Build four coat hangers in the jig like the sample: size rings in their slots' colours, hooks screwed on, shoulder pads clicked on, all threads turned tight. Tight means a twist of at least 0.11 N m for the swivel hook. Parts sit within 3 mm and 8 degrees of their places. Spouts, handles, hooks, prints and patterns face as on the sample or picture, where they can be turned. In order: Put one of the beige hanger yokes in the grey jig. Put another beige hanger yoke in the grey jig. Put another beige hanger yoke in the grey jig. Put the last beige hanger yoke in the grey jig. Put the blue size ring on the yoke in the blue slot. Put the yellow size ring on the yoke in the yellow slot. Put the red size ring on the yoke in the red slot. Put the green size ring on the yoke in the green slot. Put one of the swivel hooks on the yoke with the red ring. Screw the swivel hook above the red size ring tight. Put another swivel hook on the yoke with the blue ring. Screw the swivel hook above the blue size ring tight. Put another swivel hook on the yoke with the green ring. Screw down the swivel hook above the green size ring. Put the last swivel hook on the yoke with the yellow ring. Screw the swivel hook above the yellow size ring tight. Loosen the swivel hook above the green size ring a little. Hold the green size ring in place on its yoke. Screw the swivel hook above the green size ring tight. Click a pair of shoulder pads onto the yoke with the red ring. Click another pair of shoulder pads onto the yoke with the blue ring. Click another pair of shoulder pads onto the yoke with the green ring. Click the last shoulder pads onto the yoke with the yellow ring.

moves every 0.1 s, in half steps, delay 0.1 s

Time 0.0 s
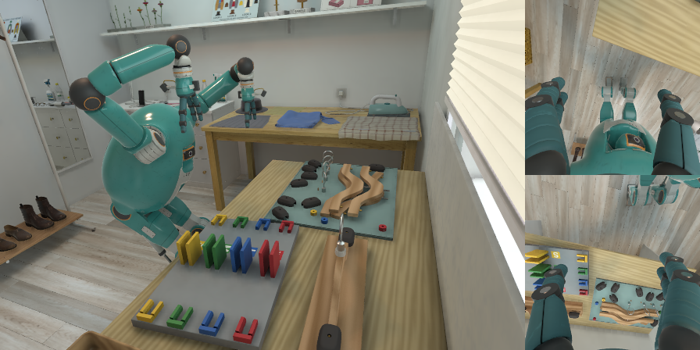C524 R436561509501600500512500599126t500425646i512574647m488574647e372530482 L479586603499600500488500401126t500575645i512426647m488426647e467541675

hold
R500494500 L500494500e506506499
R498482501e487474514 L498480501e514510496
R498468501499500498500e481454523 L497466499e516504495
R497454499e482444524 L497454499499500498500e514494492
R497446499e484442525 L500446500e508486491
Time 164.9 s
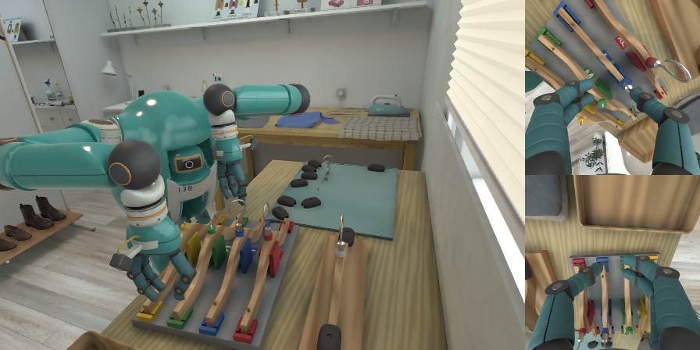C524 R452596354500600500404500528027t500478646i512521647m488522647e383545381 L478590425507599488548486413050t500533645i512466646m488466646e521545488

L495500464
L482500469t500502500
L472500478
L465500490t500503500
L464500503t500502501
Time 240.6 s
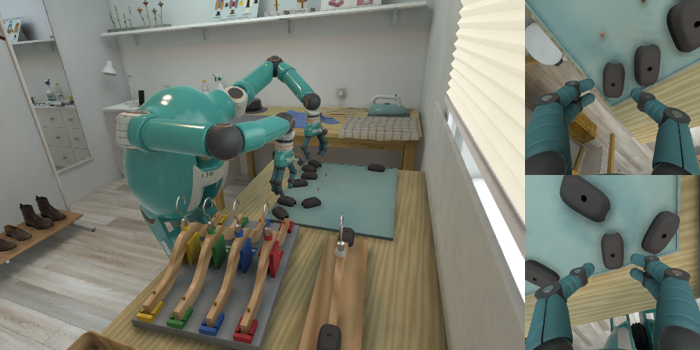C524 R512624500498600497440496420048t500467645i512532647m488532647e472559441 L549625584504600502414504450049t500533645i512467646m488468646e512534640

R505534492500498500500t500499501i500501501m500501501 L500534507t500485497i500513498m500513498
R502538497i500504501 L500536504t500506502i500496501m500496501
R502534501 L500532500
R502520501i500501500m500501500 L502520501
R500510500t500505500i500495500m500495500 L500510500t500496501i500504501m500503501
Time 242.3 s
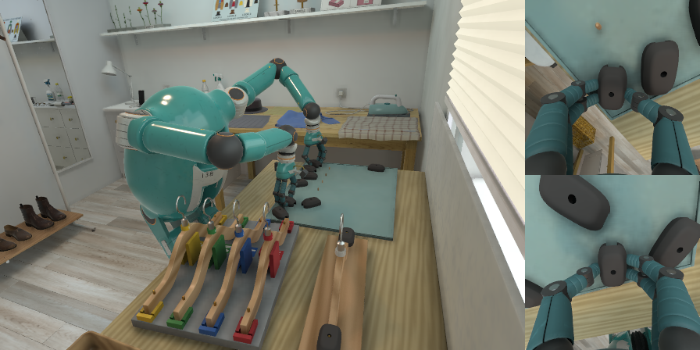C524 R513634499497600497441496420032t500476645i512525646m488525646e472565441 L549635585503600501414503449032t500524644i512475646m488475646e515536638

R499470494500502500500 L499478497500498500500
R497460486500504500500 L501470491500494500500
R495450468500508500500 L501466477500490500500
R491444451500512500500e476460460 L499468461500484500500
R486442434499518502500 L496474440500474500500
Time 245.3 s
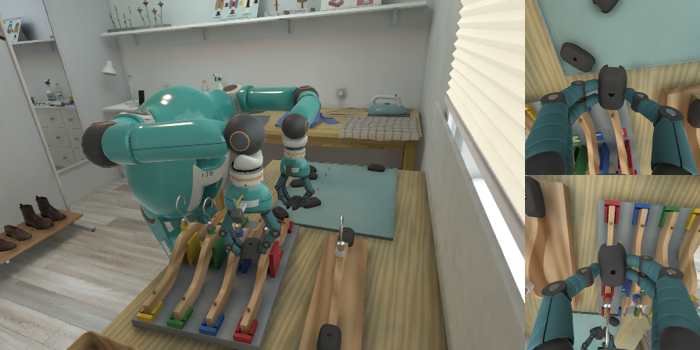C524 R487598379496600501402495518032t500476645i512525646m488525646e419545402 L515616461497600502586504449032t500524644i512475646m488475646e535554535

R491576451498514499500 L467504441497470501500
R491562459498510499500 L473504454498474499500
R492542471498506499500 L480506468500482500500
R496526483500504500500 L489504481500490500500
R500512493i500468486m500468486 L495502492
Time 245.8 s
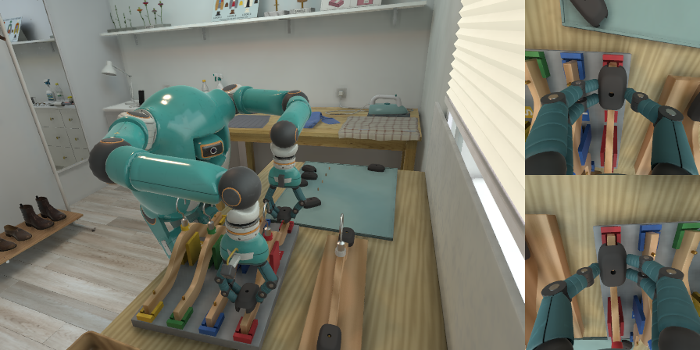C524 R484615368496600501404496527032t500476645i512525646m488525646e420554401 L507618448496600501596504471032t500524644i512475646m488475646e524555521

hold
L500500500
hold
hold
R500500500
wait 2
R498502499 L500502500
R498506499 L500506500
R500508500 L500508500499500502500
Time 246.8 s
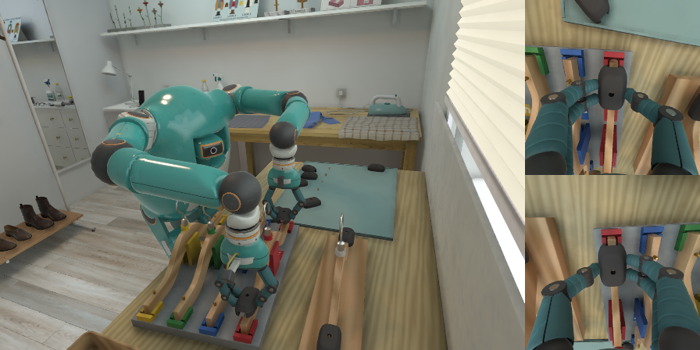C524 R484616367496600502404496528032t500476645i512525646m488525646e421554401 L507618447496600501596504472032t500524644i512475646m488475646e523556520

R500510500503500499500 L500510500t500464481i500532486m500532486
R500512500 L500510500
R500512500503500499500 L500510500501500503500
R499510502 L500510500
R499510502 L500512500
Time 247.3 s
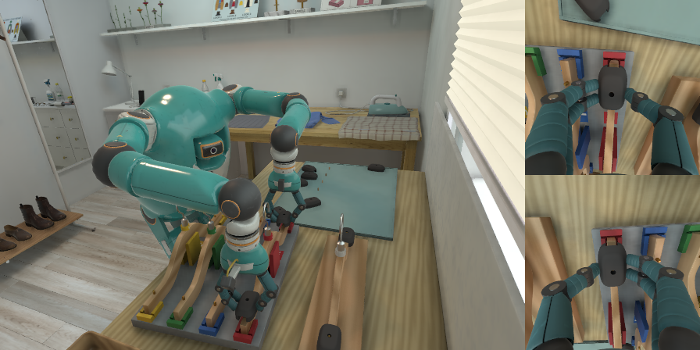C524 R484619367496600503404495528032t500476645i512525646m488525646e421556401 L507621447495600501596505472032t500524644i512475646m488475646e524557520

R500512500 L500512500
R500512500503500499500 L501510498
R500512500 L501510498
R500510500500500500500 L500510500
R500510500 L499510502
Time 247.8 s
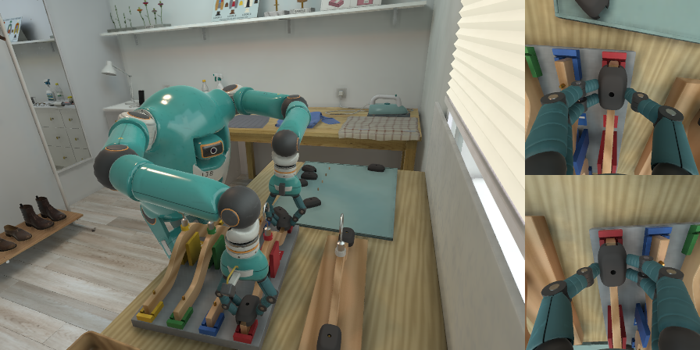C524 R484622367497600505404495528032t500476645i512525646m488525646e421558401 L507624447494600501596506472032t500524644i512475646m488475646e523559520

R500510500 L499508502
R500508500 L500508500
hold
hold
hold
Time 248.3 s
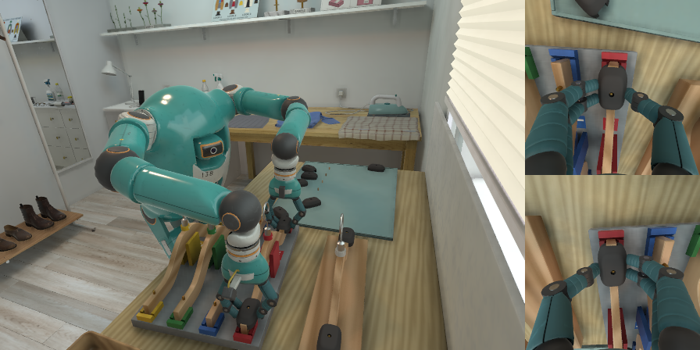C524 R484624367496600504404495528032t500476645i512525646m488525646e421558401 L507625447494600501596506472032t500524644i512475646m488475646e523560520

hold
R498504499 L500504500
R498510499 L500510500
R498514499 L500516500
R498520499 L500522500
R498526499 L499526502
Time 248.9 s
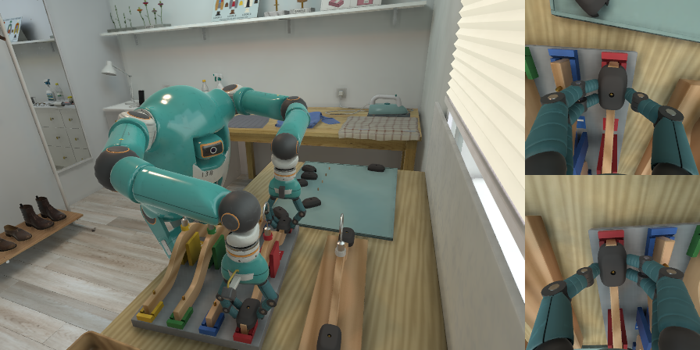C524 R484625367497600504404496528032t500476644i512525646m488525646e421559401 L507626447494600500596505472032t500524644i512475646m488475646e523560520

R497530501 L499532502t500463480i500531488m500530488
R497534501i500469488m500468487 L500534500
R498536499 L500534500
R498536499 L499536502
R497538501
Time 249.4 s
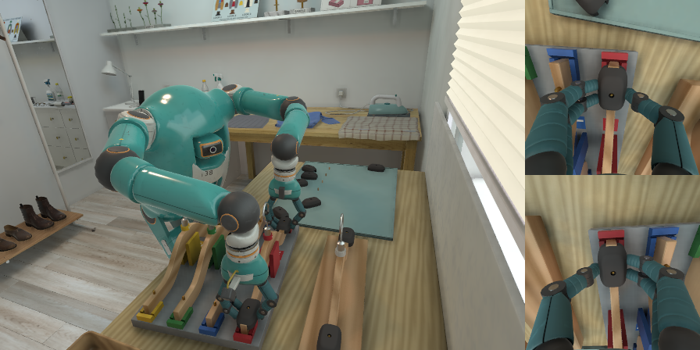C524 R484625368498600504404497528032t500476644i512525646m488525646e421559401 L507626447495600499596505472032t500524644i512475645m488475645e523561520

hold
hold
R497522501502500501500t500520492i500484495m500483495 L499520502502500501500t500480493i500516496m500516496
R497508501t500500501i500499500m500499500 L499506502500500500500t500500501i500501500m500501500
R498504499t500499500i500501500m500501500 L500502500t500501500i500499500m500499500
Rt500498500i500503500m500503500 Lt500502500i500497500m500497500
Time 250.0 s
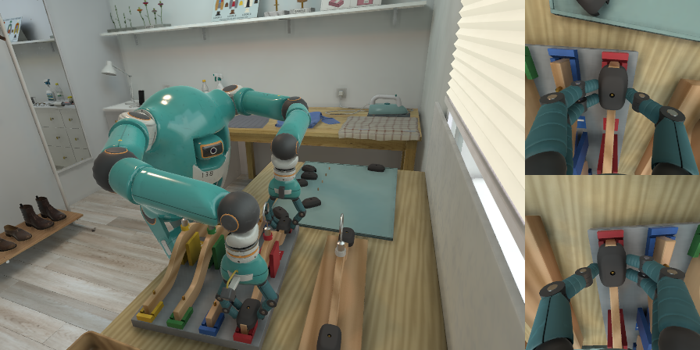C524 R484625368497600504404496528035t500474645i512525646m488525646e420559401 L507626447494600499596505472035t500526644i512474646m488474646e524561520

R500500500t500498499i500504500m500503500 L500502500502500501500t500502499m500497500
R500494500501500503500m500503500 L500500500i500498500m500498500
R502486501t500499500 L500494500i500499500
R501478506500498500500t500496500i500504500m500505500 L499490502t500501500i500499500
R501462513500496500500t500495501 L500486504500498500500t500502501m500499500
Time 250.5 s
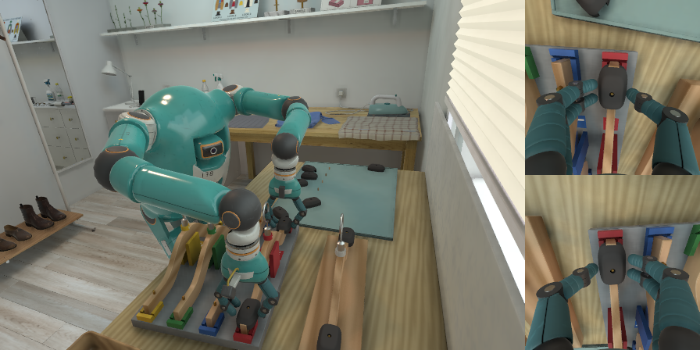C524 R484623368496600504404495528042t500471644i512530646m488529646e421558401 L507625447494600500596506472040t500528644i512471646m488471646e524560520

R505448525500496500500i500504501m500504500 L502482508501496498500t500506502i500495501m500496501
R509436541500492500500t500497501 L508480522500492500500m500496501
R510430554500490500500 L512482536500486500500t500504501
R514426564500488500500 L516488553500478500500t500502500m500498500
R515424569500486500500 L520496565502474501500
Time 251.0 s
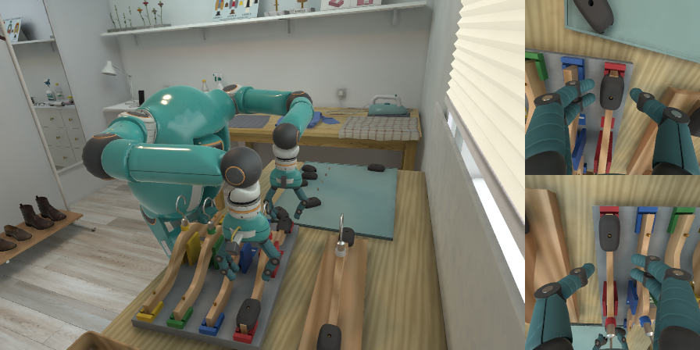C524 R486606378497600503402496521051t500466645i512534647m488533646e418551401 L509620453495600500598505481050t500534646i512467647m488467647e528557525

R514422571502486501500 L524502577502470501500
R514424571502486501500 L525506583500466500500
R514430574499486502500 L527506584500466500500
R516440579499484502500 L525506583502466501500
R516460582502484501500 L524506585502466501500
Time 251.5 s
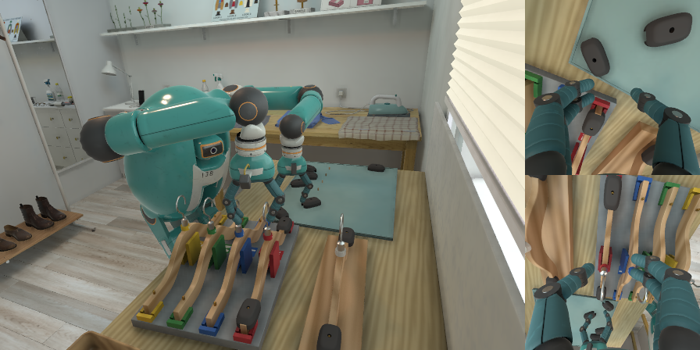C524 R490585398496600502400496508051t500466645i512534647m488534646e418542402 L515620475495600498599505511051t500535645i512467647m488466647e540555545

R518482586502484501500 L526506586500466500500
R518508590500482500500e523492508 L527506584500466500500
R517530592500482500500e524502506 L527506584502466501500
R518544590502482501500 L526506586502466501500
R517554587502482501500 L526504586502464501500
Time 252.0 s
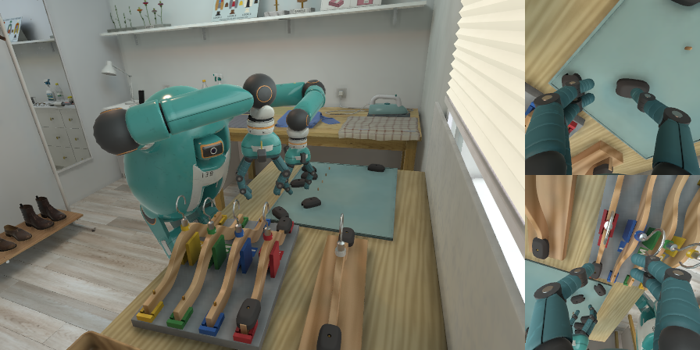C524 R495585422495600501401496491051t500466645i512534647m488534646e425539405 L522621499496600497590505543051t500535645i512467647m488466647e547554569

R517558587501484498500 L526506586502464501500e496484590
R516562589501484498500 L526506586500466500500
R515560588500482500500 L527506584500466500500
R515562588500482500500 L527506584502466501500
R517560587501484498500 L527504584502466501500
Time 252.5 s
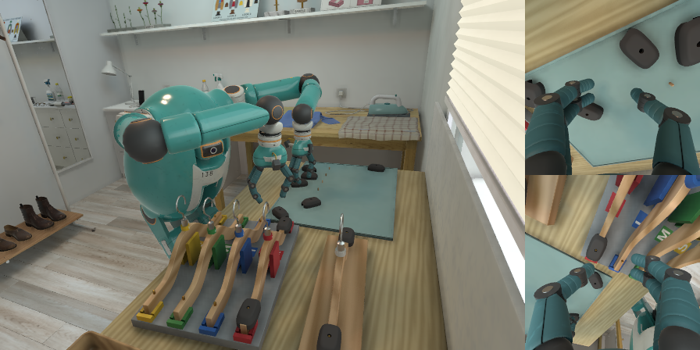C524 R500602447496600499403496474051t500466645i512534647m488534646e436546408 L529623522497600496571505570051t500535645i512467647m488466647e545551594

R517560587500484500500 L524506585502468501500
R517558587500482500500 L525506583500468500500
R517558587501484498500 L524504580500468500500
R513552575501486498500 L520504568503474499500
R512542563500488500500 L516504553503478499500
